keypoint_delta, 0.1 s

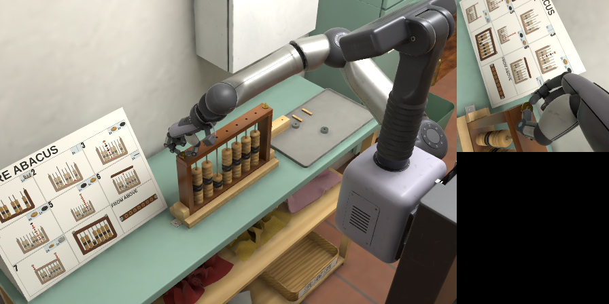R -113 867 968, 0 100 0, -96 0 28, 5, tips 15 25 91, 15 49 92, 5 37 55, -9 36 48. Base. Camera 1086, 0 66 75, 100 0 0

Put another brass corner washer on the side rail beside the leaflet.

R500503500495500501505500498t501504498i501495498m500500500r500500500 B500500500
